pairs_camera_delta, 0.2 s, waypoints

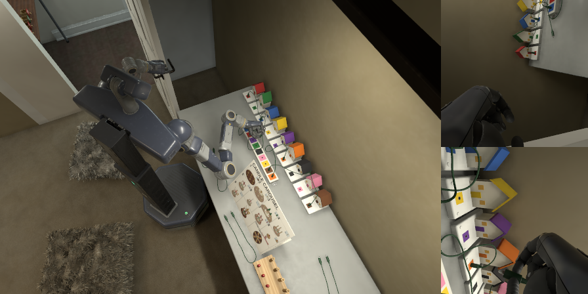R 238 -57 1616, 51 83 25, 81 -55 17, 0, tips 18 35 106, 19 56 108, 6 45 63, -10 43 56, -22 42 51. L -341 -447 1635, 7 -23 97, -100 -5 6, 12, tips 18 -28 106, 18 -65 107, 7 -44 75, -10 -41 66, -21 -39 59. Base. Camera 1607, -3 -45 -89

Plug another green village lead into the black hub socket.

R: position x=+9 y=+39 z=+30 rotation rx=-4.1 ry=+2.9 rz=+5.3 grip=-1 thumb thumb_x=+1 thumb_y=+9 thumb_z=-4 index index_x=+2 index_y=-9 index_z=-5 middle middle_x=+0 middle_y=+0 middle_z=+0 ring ring_x=+0 ring_y=+0 ring_z=+0 little little_x=+1 little_y=-1 little_z=+1 | L: position x=+0 y=+0 z=+0 grip=+1 thumb thumb_x=+0 thumb_y=+1 thumb_z=+0 index index_x=+0 index_y=+0 index_z=+0 middle middle_x=+0 middle_y=+0 middle_z=-1 ring ring_x=+0 ring_y=+0 ring_z=+0 little little_x=+0 little_y=+0 little_z=+0 | base forward=+0 left=+0 turn_left=+0.0
